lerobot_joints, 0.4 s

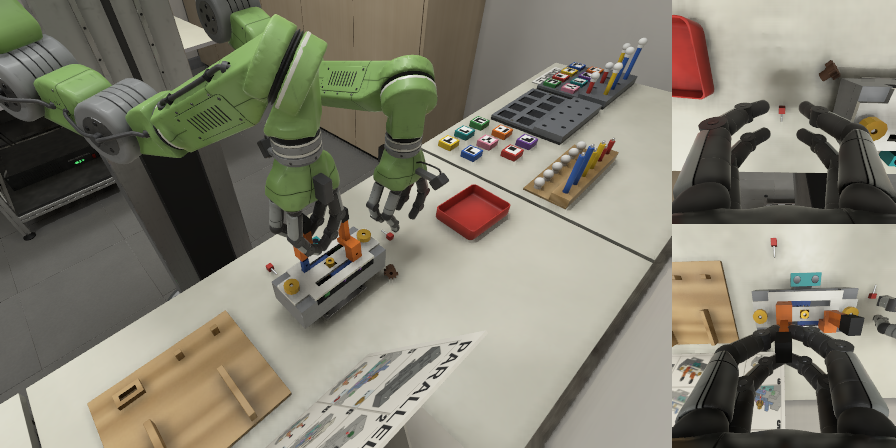R joints -24 13 50 55 108 162 42, 529 8 181, 0 1 -100, 0 100 1, 4, tips 19 -9 146, 18 10 146, -18 6 146, -18 -4 146. L joints 3 -11 65 49 133 130 -140, 513 220 81, -1 0 -100, 0 -100 0, 32, tips 18 24 147, 18 -24 146, -18 -24 146, -18 24 146. Torso joints 745. Base. Camera 857 -203 582, -56 45 -69, 66 75 -6
{"right_j1.pos": -24.5, "right_j2.pos": 13.1, "right_j3.pos": 49.9, "right_j4.pos": 54.7, "right_j5.pos": 107.8, "right_j6.pos": 162.1, "right_j7.pos": 42.1, "right_grip.pos": 3, "right_thumb_x.pos": 18.6, "right_thumb_y.pos": -9.2, "right_thumb_z.pos": 146.3, "right_index_x.pos": 18.4, "right_index_y.pos": 10.3, "right_index_z.pos": 145.9, "right_middle_x.pos": -18.4, "right_middle_y.pos": 5.8, "right_middle_z.pos": 145.7, "right_ring_x.pos": -18.4, "right_ring_y.pos": -3.9, "right_ring_z.pos": 146.1, "left_j1.pos": 3.0, "left_j2.pos": -10.5, "left_j3.pos": 65.2, "left_j4.pos": 48.7, "left_j5.pos": 133.0, "left_j6.pos": 130.1, "left_j7.pos": -140.0, "left_grip.pos": 25, "left_thumb_x.pos": 18.2, "left_thumb_y.pos": 23.7, "left_thumb_z.pos": 146.8, "left_index_x.pos": 18.4, "left_index_y.pos": -24.1, "left_index_z.pos": 146.5, "left_middle_x.pos": -18.4, "left_middle_y.pos": -24.0, "left_middle_z.pos": 146.3, "left_ring_x.pos": -18.4, "left_ring_y.pos": 23.8, "left_ring_z.pos": 146.4, "t1.pos": 745.3, "forward.pos": 0.0, "left.pos": 0.0, "turn_left.pos": 0.0}

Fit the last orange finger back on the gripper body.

{"right_j1.pos": -24.5, "right_j2.pos": 13.2, "right_j3.pos": 49.7, "right_j4.pos": 54.8, "right_j5.pos": 107.9, "right_j6.pos": 162.1, "right_j7.pos": 42.1, "right_grip.pos": 0, "right_thumb_x.pos": 18.5, "right_thumb_y.pos": 11.5, "right_thumb_z.pos": 135.3, "right_index_x.pos": 18.4, "right_index_y.pos": -20.7, "right_index_z.pos": 128.1, "right_middle_x.pos": -18.4, "right_middle_y.pos": -22.6, "right_middle_z.pos": 127.3, "right_ring_x.pos": -18.4, "right_ring_y.pos": 26.2, "right_ring_z.pos": 125.7, "left_j1.pos": 3.3, "left_j2.pos": -9.1, "left_j3.pos": 59.6, "left_j4.pos": 49.5, "left_j5.pos": 136.9, "left_j6.pos": 123.7, "left_j7.pos": -136.3, "left_grip.pos": 25, "left_thumb_x.pos": 18.2, "left_thumb_y.pos": 23.6, "left_thumb_z.pos": 146.7, "left_index_x.pos": 18.4, "left_index_y.pos": -24.5, "left_index_z.pos": 146.5, "left_middle_x.pos": -18.4, "left_middle_y.pos": -24.1, "left_middle_z.pos": 146.3, "left_ring_x.pos": -18.4, "left_ring_y.pos": 23.9, "left_ring_z.pos": 146.3, "t1.pos": 745.3, "forward.pos": 0.0, "left.pos": -0.1, "turn_left.pos": 0.0}
